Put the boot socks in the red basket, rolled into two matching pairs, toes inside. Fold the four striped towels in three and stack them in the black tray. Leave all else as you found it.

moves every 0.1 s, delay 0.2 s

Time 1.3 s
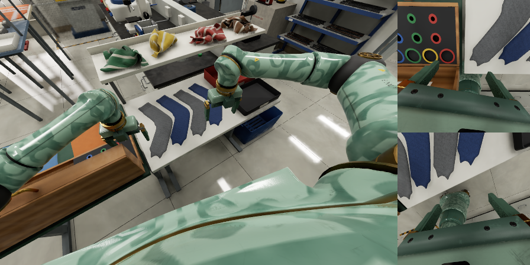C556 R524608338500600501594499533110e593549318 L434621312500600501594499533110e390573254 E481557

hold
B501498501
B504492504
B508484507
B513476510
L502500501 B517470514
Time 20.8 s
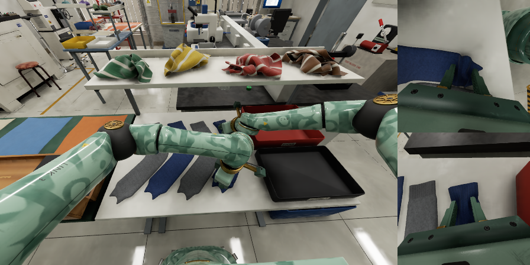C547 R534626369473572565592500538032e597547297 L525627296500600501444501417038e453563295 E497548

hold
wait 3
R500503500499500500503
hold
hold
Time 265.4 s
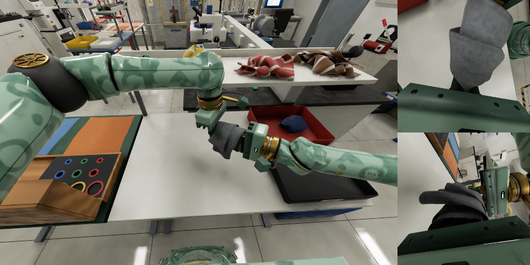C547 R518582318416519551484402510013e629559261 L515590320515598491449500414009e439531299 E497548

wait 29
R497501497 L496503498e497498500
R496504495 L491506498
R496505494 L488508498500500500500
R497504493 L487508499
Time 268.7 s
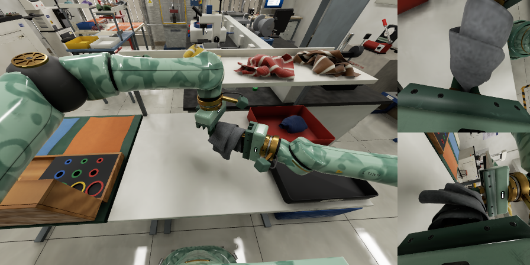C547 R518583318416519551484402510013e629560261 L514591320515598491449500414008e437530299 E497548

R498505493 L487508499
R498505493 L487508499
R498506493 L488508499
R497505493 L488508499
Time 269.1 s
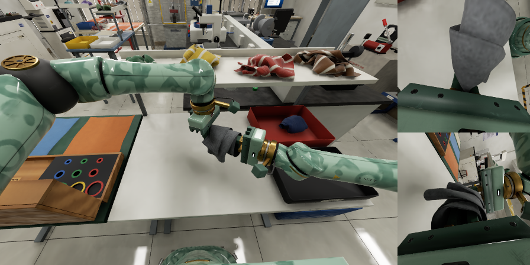C547 R517585315416519551484402510013e628562261 L509594319515598491449500414007e433532299 E497548

R497505493 L488507499
R497505493 L488507499
R498505493 L488507499
R498506493 L488507499
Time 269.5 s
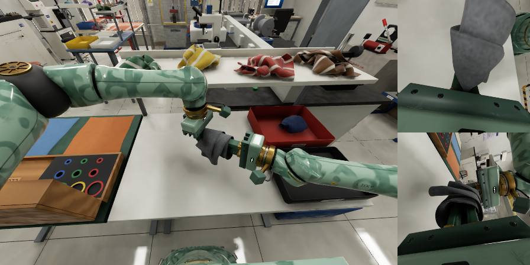C547 R515588312416519551485402510013e628565260 L503598319515598491449500414007e427534298 E497548

R497506494 L488507498
R497505494 L487508498
R498505493 L487508499
R498505493 L488507499
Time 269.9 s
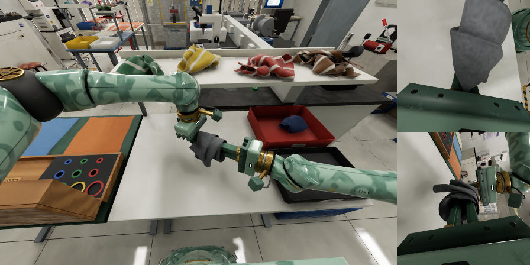C547 R514590310416519551485402510013e627567259 L498601319515598491449500414007e423536297 E497548

R497505493 L489507499
R497506493 L488507499
R497506493 L487508499
R497505494 L489507498
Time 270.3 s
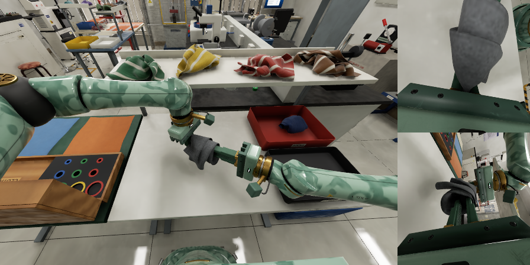C547 R513593307416519551484402510013e627569258 L494604319515598491449500414007e419538297 E497548

L493504499
R500501498
hold
hold
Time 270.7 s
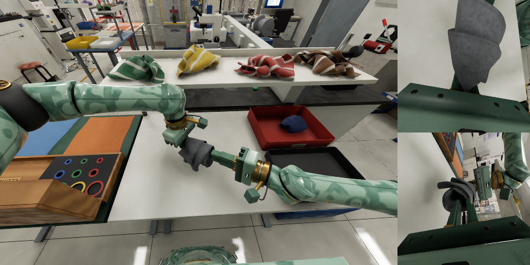C547 R512595305416519551485402510013e627571257 L490607318515598491449500414007e416540295 E497548

hold
hold
hold
hold
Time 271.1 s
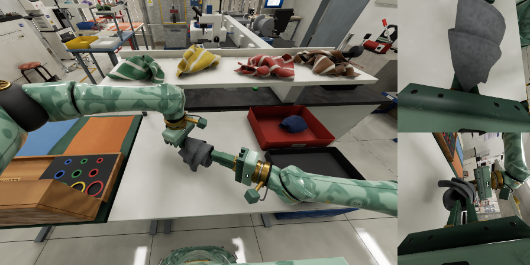C547 R512595305416519551484402510013e627571257 L489607318515598491449500414007e415540295 E497548

hold
hold
hold
hold
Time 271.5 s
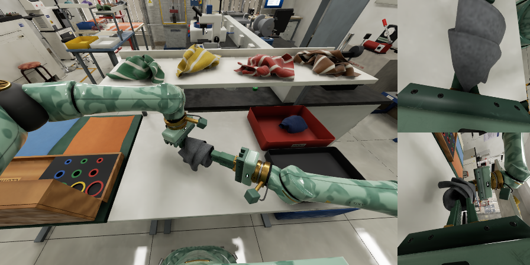C547 R512595305416519551484402510013e627571257 L489607319515598491449500414007e415540295 E497548

hold
hold
hold
hold
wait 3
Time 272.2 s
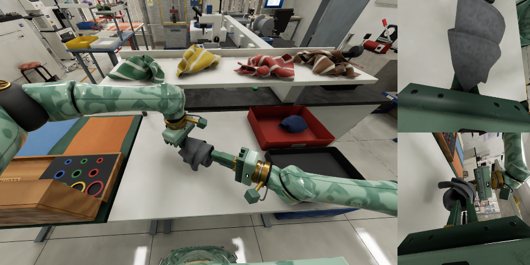C547 R512595305416519551484402510013e627571257 L489607319515598491449500414007e415540295 E497548

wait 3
L497498499500499501500
L492497499501497502500
L485495498502494504500
L479493497503491506500
L475491497503489507500
L474490498503489508500e489477493
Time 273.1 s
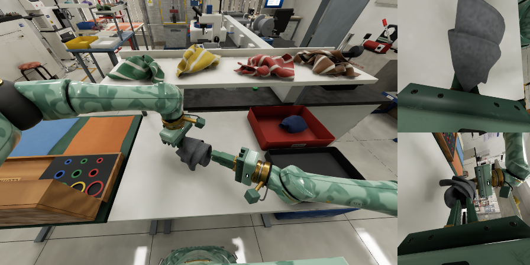C547 R512595305416519551484402510013e627571257 L486606318513599493452500412007e413538295 E497548

L476487499504488507500e491477493
L481484500505488505500
L486480501506488502500
L490476503508487500500
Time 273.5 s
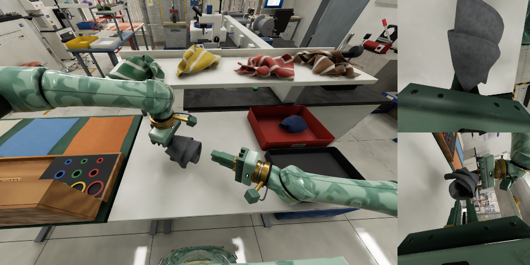C547 R512595305416519551484402510013e627571257 L476602318503600500468501405007e409529292 E497548

L492474504509487499500
L493474504509487499500
L494475504508487499500
L494476504508488499500
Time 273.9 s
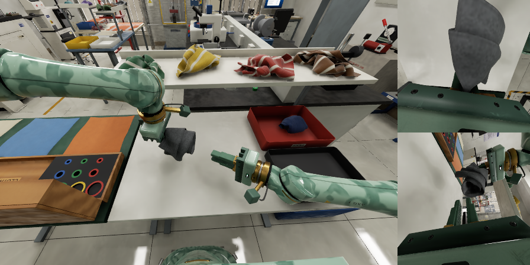C547 R512595305416519551484402510013e627571257 L471593319501599512486512402007e404521288 E497548

L496482503506491500500
L497488502504494500500
hold
L499498500
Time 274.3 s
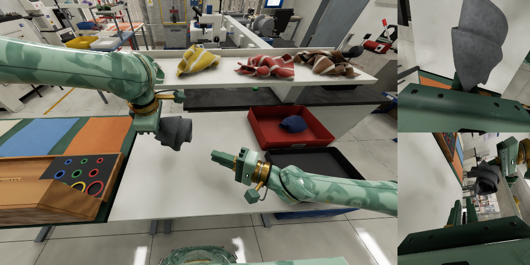C547 R512595305416519551484402510013e627571257 L468583321499597523502523403007e402514284 E497548

hold
hold
hold
hold
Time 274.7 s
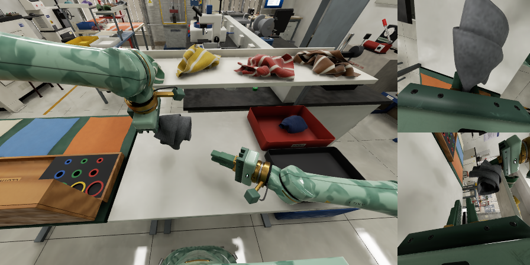C547 R512595305416519551484402510013e627571257 L468582321499597524504524403007e402513284 E497548

hold
hold
hold
hold
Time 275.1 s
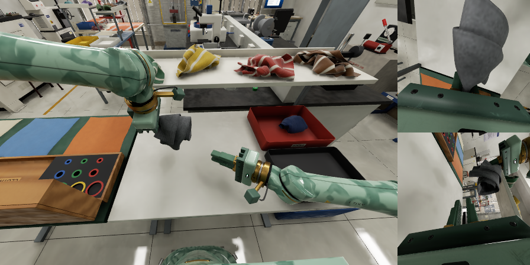C547 R512595305416519551484402510013e627571257 L468582321499597524504524403007e402513284 E497548

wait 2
R499498500502499499500
R498494499508496498500
R496490499516491495500
R494487498525487491500
R493484496534483488500
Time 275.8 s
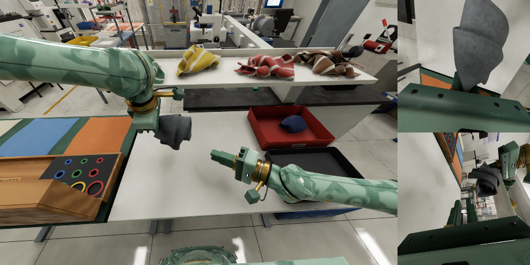C547 R512593305414517549482402502013e627571257 L468582321499597524504524403007e402513284 E497548

R494485494541480485500
R496488492548476482500
R500493491554473479500
R506501492558471477500e501484508
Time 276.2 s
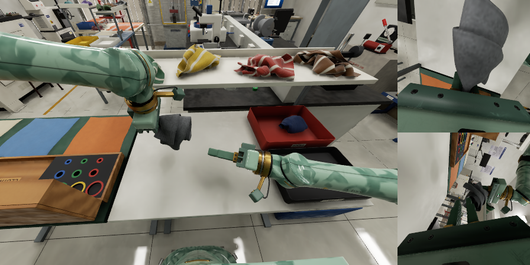C547 R509587303405514529470427438013e627565261 L468582321499597524504524403007e402513284 E497548

R513509496561468474500
R522515502562466471500e501479508
R533519511561465468500e501478507
R543520521558464465500e501478506
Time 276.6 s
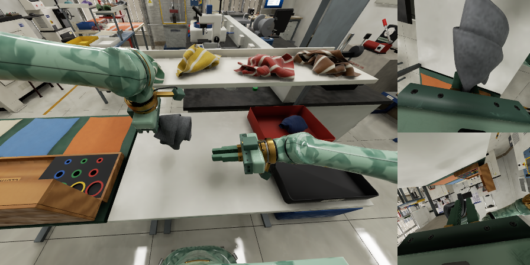C547 R513589301406532507492500400013e628560263 L468582321499597524504524403007e402513284 E497548

R552519530553464463500e501479505
R559512536547466462500e500480504
R564504540541468461500e502480502
R565495541535471462500
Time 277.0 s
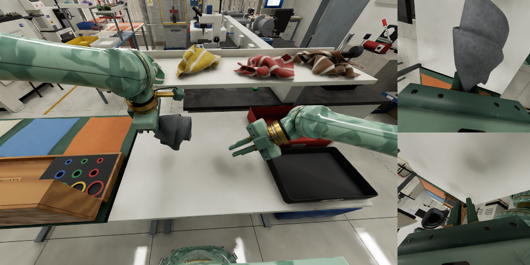C547 R536597313436576508563559449013e628549266 L468582321499597524504524403007e402513284 E497548

R563488539528475463500
R557483534522480467500
R549482527516485472500
R539483520511490477500
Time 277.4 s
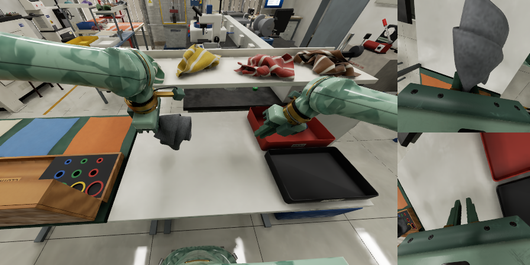C547 R562593329475593528597526500013e629543265 L468582321499597524504524403007e402513284 E497548

R526487513507493484500
R513493506503497491500
hold
R500499499500500499500
